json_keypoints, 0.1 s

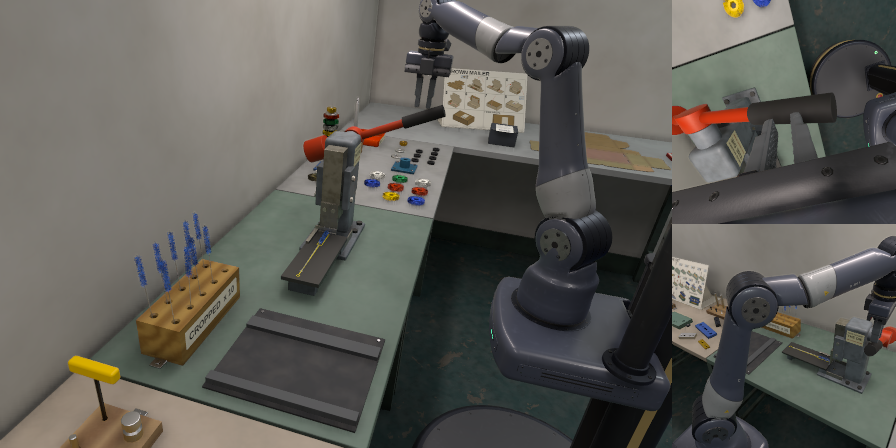R 419 -319 374, 1 0 -100, -100 4 -1, 18. Base. Camera 330 963 660, 20 -87 -46, -96 -26 6
{"arm": {"points": [417.9, -319.2, 494.2, 437.5, -319.3, 374.3, 399.8, -317.9, 374.1]}, "base": [0.0, 0.0, 0.000]}

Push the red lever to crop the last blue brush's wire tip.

{"arm": {"points": [403.4, -320.6, 464.0, 422.9, -321.2, 344.1, 385.2, -319.8, 343.9]}, "base": [0.0, 0.1, 0.000]}
